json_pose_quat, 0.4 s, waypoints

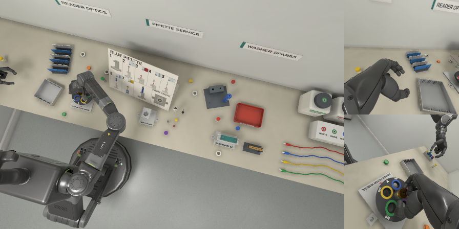R 488 55 66, 0 0 -100, -36 93 0, 20, tips 16 23 106, 17 71 107, 6 44 74, -10 40 66, -21 40 59. L 458 441 142, 14 -66 -74, -98 -20 0, 46, tips 15 -16 124, 23 -77 125, 6 -77 125, -10 -40 66, -21 -39 59. Base. Camera 274 -586 1357, 18 4 -98, 26 -97 0
{"right": {"position": [0.488, 0.055, 0.066], "rotation": [0.002, 0.185, -0.983, -0.001], "gripper": 0.020, "thumb": [0.016, 0.023, 0.106], "index": [0.017, 0.071, 0.107], "middle": [0.006, 0.044, 0.074], "ring": [-0.010, 0.040, 0.066], "little": [-0.021, 0.040, 0.059]}, "left": {"position": [0.458, 0.441, 0.142], "rotation": [0.226, 0.722, -0.591, 0.279], "gripper": 0.046, "thumb": [0.015, -0.016, 0.124], "index": [0.023, -0.077, 0.125], "middle": [0.006, -0.077, 0.125], "ring": [-0.010, -0.040, 0.066], "little": [-0.021, -0.039, 0.059]}, "base": [0.000, 0.000, 0.000]}

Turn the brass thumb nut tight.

{"right": {"position": [0.488, 0.056, 0.065], "rotation": [-0.002, 0.185, -0.983, -0.001], "gripper": 0.012, "thumb": [0.017, 0.028, 0.106], "index": [0.018, 0.066, 0.107], "ring": [-0.010, 0.040, 0.065]}, "left": {"middle": [0.006, -0.078, 0.125], "ring": [-0.010, -0.041, 0.065], "little": [-0.021, -0.039, 0.060]}}
